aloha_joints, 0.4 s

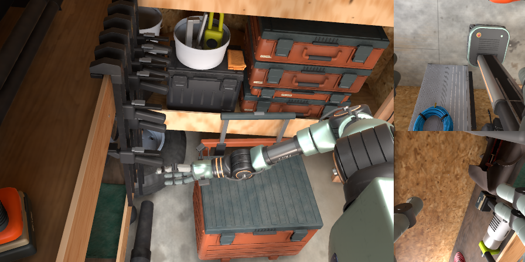R joints -39 47 91 -136 -21 -16, 416 -480 976, 96 3 -29, -27 -30 -91, 80, tips 0 -49 146, 12 48 147, -12 48 147. L joints 14 125 137 125 -75 128, 314 325 1334, 0 0 -100, 0 -100 0, 126, tips 0 75 145, 12 -74 147, -12 -74 147. Torso joints 895. Camera 389 95 1901, -6 -63 -77, -100 -1 8
[0.239, 2.189, 2.399, 2.183, -1.314, 2.241, 1.00, 0.000, 0.075, 0.145, 0.012, -0.074, 0.147, -0.012, -0.074, 0.147, -0.680, 0.817, 1.597, -2.365, -0.365, -0.273, 0.63, 0.000, -0.049, 0.146, 0.012, 0.048, 0.147, -0.012, 0.048, 0.147, 0.895]

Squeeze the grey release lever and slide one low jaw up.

[0.238, 2.191, 2.399, 2.184, -1.312, 2.240, 1.00, 0.000, 0.075, 0.145, 0.012, -0.074, 0.147, -0.012, -0.074, 0.147, -0.600, 0.669, 1.357, -2.332, -0.603, -0.218, 0.63, 0.000, -0.049, 0.146, 0.012, 0.047, 0.147, -0.012, 0.047, 0.147, 0.895]
